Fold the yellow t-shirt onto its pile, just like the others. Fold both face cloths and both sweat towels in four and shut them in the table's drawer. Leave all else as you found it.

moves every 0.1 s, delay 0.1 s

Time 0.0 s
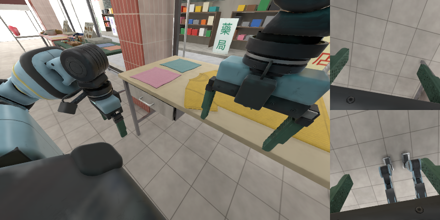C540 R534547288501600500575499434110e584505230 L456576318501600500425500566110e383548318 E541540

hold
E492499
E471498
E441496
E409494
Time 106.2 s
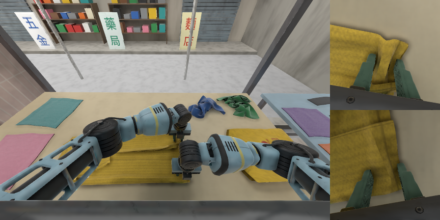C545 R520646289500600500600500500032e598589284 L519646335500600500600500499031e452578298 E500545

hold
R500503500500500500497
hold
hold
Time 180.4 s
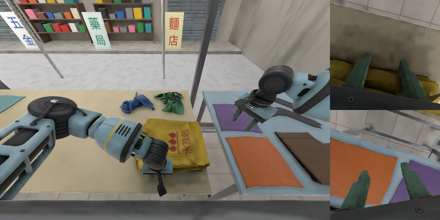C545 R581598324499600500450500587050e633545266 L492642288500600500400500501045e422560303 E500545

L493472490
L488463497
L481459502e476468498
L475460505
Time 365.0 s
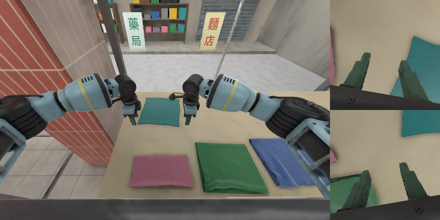C545 R528617348500600499501501600046e588559300 L460617350499600500501500600046e403556298 E500545

R500500500
hold
B501500500
L500500500 B510499500
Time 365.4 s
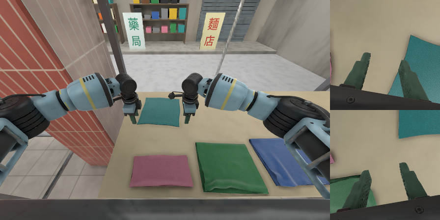C545 R527617349500600500501500600046e588559301 L460617350499600500501500600046e403556299 E500545

B525496500
B539493501
B545492501
B542493500
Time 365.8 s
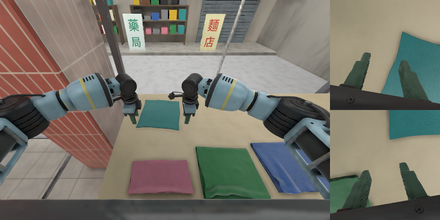C544 R528617349500600501501499600046e589560302 L460616351500600501501499600046e403556300 E500545

B530495500
B513498500
hold
hold
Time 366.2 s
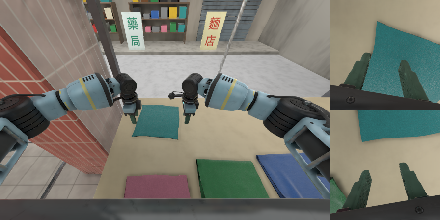C545 R527617348500600500501500600046e588559299 L460617350499600500501500600046e403556297 E500545

hold
hold
hold
hold
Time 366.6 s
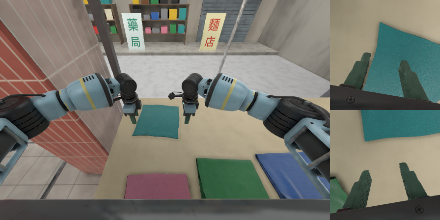C545 R527617349500600500501500600046e588559300 L460617350499600500501500600046e403556298 E500545

hold
hold
hold
R500502500 L500502500
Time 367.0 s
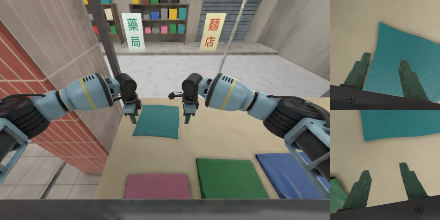C545 R527617349500600500501500600046e588559301 L460617350499600500501500600046e403556299 E500545

R500509499499500500500e500519500 L500509499499500500500e500520500
R500520498e500541501 L500519498e499543501
R500529498498500500500e500553502 L499528498498500500500e499555502
R500526501e499550502 L499526501e499552502
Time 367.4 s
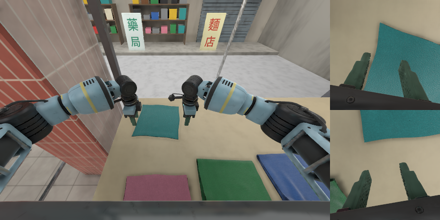C545 R527620345500600498501502600046e588570298 L460619346500600498501502600046e403567296 E500545

R500521501e499544502 L499522501501500500500e500546501
R500517500501500499500e499539502 L500517501e501541501
R500512501502500499500e498535502 L499512501e502537502
R500506502e497529502 L500506502501500501500e503531502
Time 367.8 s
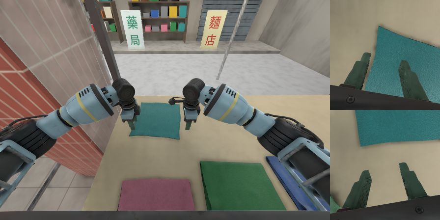C545 R527617339500600499501501600046e587576292 L460617340500600499501501600046e403575290 E500545

R500500501501500500500e497516501 L500500502502500501500e503518501
Re498505500 L500498501501500500500
hold
R500502500
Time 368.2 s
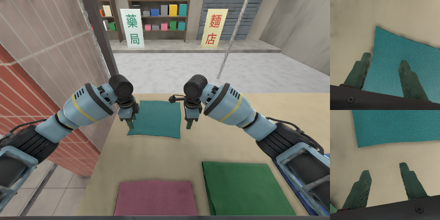C545 R527613337500600500501500600046e587576291 L460612339500600501501499600046e404575288 E500545

hold
R499501504500500500510 L500501503500500500510
R496502510500501500500e495490505 L501502511500501500500e504491505
R493503519500502500500e489485509 L501503523500502500500e509485510
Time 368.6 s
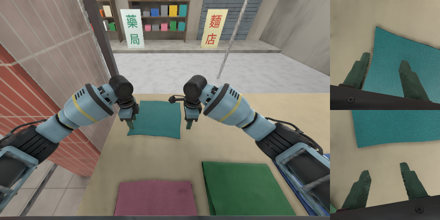C545 R527613338500600500501500600055e586576291 L460613339500600500501500600055e404575288 E500545

R490504529500502501500e479487510 L501504534500502500500e518486513
R488505534500503501500 L501506539499503499500
R488504536500503500500 L502505542500503499500
R489504532500503500500 L502505537501503500500
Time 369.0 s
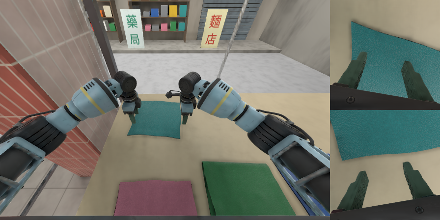C545 R523615351500600500505500600056e573569296 L460615355500600499505501600056e415568295 E500545

R492503525 L501503529501502500500
R495502516501501500500 L501502519
L500501509
hold
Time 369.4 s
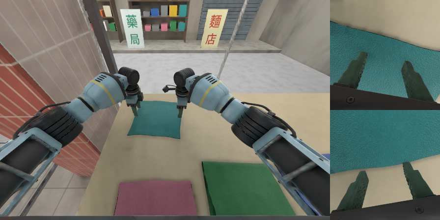C545 R520616361500600499507501600056e564565298 L461616366500600499507501600056e425564298 E500545

R500500500
L500500500500501500500
hold
L501500500500500500500
